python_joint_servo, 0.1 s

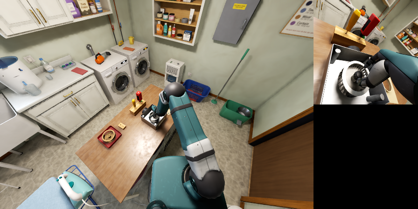R joints -23 60 103 -25 3, 590 238 104, 6 6 -100, 94 34 8, 25, tips 15 19 124, 15 75 126, 6 44 74. Torso joints 869. Base. Camera 16 178 955, 63 4 -78, 6 -100 0
arm.servo_j([-0.394, 1.044, 1.802, -0.428, 0.054])
arm.gripper.move(0.025)
arm.move_thumb(0.015, 0.019, 0.124)
arm.move_index(0.015, 0.075, 0.126)
arm.move_middle(0.006, 0.044, 0.074)
torso.move(0.869)
base.move(0.000, 0.000, 0.000)

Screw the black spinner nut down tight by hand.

arm.servo_j([-0.404, 1.049, 1.806, -0.456, -0.096])
arm.gripper.move(0.023)
arm.move_thumb(0.016, 0.021, 0.124)
arm.move_index(0.016, 0.070, 0.125)
